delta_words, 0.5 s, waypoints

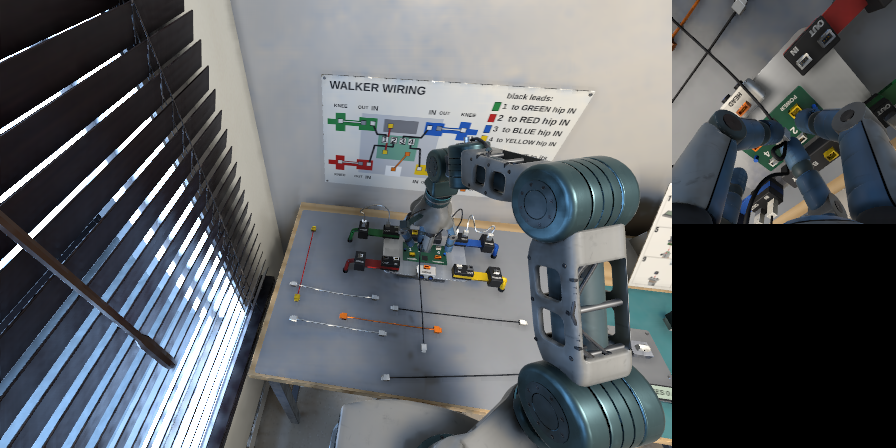R 231 666 526, 0 100 0, 15 0 99, 3, tips 0 -13 156, 28 0 159, 0 8 157, -71 0 164. Base. Camera 805, 0 75 66, 100 0 0

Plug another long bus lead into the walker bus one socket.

R left 12 down 14 away 45 tipaway 0 close 3t500520488i499500500m500469475r487500496 B500500500
